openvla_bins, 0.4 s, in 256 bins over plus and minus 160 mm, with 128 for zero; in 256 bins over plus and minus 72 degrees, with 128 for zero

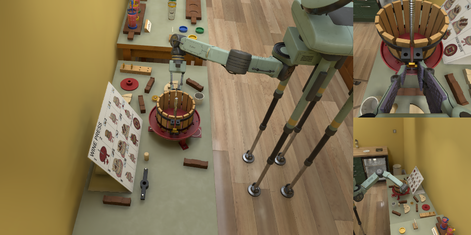R -3 -139 1491, -6 99 10, -100 -6 -4, 26. Base. Camera 1180, 6 -66 -74

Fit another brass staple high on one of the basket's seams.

118 89 150 136 149 144 55 128 128 128
